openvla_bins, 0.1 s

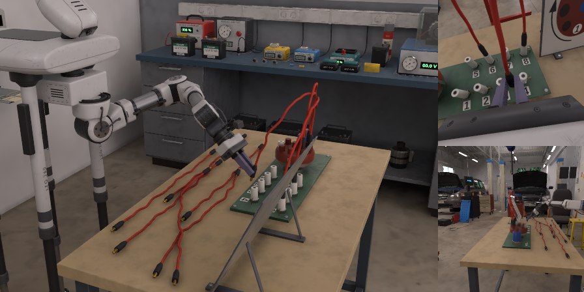R 102 77 1621, 63 77 -10, -46 27 -84, 14. Base. Camera 1566, 0 -94 -35

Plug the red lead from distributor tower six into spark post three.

132 126 131 124 139 122 0 128 128 128
